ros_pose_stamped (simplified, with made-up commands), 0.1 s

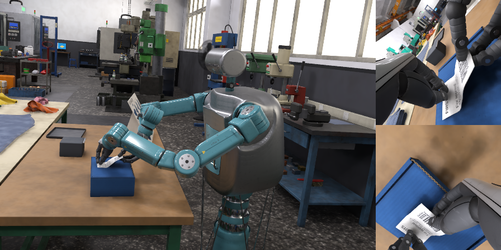R 540 -21 117, 87 -2 -48, -48 1 -88, 0, tips 15 41 124, 20 52 124, 4 51 125. L 624 -18 97, 23 -27 -94, -16 94 -31, 0, tips 15 -43 124, 22 -51 126, 4 -50 125. Base. Camera 713 1450 577, -29 -94 -20, -96 27 9
right_pose: {position: {x: 0.5396, y: -0.0212, z: 0.1174}, orientation: {x: -0.603, y: 0.615, z: -0.364, w: 0.354}}
right_gripper: {position: 0.0000}
right_thumb: {thumb_x: 0.0151, thumb_y: 0.0409, thumb_z: 0.1236}
right_index: {index_x: 0.0203, index_y: 0.0520, index_z: 0.1244}
right_middle: {middle_x: 0.0035, middle_y: 0.0513, middle_z: 0.1250}
left_pose: {position: {x: 0.6239, y: -0.0184, z: 0.0973}, orientation: {x: -0.099, y: 0.979, z: -0.146, w: 0.100}}
left_gripper: {position: 0.0000}
left_thumb: {thumb_x: 0.0145, thumb_y: -0.0426, thumb_z: 0.1236}
left_index: {index_x: 0.0216, index_y: -0.0515, index_z: 0.1257}
left_middle: {middle_x: 0.0043, middle_y: -0.0502, middle_z: 0.1251}
base: {forward: 0.0000, left: 0.0000, turn_left: 0.000}

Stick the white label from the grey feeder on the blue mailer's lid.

right_pose: {position: {x: 0.5395, y: -0.0213, z: 0.1172}, orientation: {x: -0.603, y: 0.615, z: -0.364, w: 0.354}}
right_thumb: {thumb_x: 0.0154, thumb_y: 0.0519, thumb_z: 0.1196}
right_index: {index_x: 0.0200, index_y: 0.0465, index_z: 0.1222}
right_middle: {middle_x: 0.0040, middle_y: 0.0469, middle_z: 0.1228}
left_pose: {position: {x: 0.6236, y: -0.0188, z: 0.0892}, orientation: {x: -0.100, y: 0.979, z: -0.144, w: 0.099}}
left_gripper: {position: 0.0001}
left_thumb: {thumb_x: 0.0159, thumb_y: -0.0501, thumb_z: 0.1211}
left_index: {index_x: 0.0209, index_y: -0.0452, index_z: 0.1233}
left_middle: {middle_x: 0.0043, middle_y: -0.0481, middle_z: 0.1241}
base: {forward: 0.0000, left: -0.0002, turn_left: -0.001}
